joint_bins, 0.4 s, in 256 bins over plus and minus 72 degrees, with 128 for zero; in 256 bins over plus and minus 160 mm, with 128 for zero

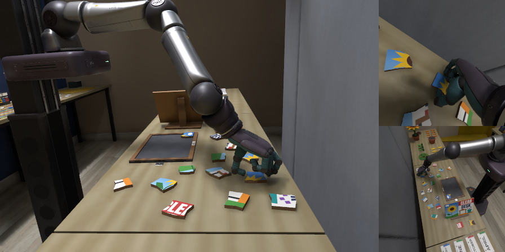R joints 6 93 -46 61 -61 -41 87, 658 -267 6, 0 0 -100, 100 -7 0, 31, tips 16 15 108, 16 78 109, 6 44 74, -10 41 66, -21 39 60. Torso joints 799. Base. Camera 580 -870 319, -13 95 -27, 99 11 -7

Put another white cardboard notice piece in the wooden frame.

128 128 128 127 128 128 128 54 129 131 128 129 124 128 128 128 128 128 128 128 128 128 128 128 128 128 128
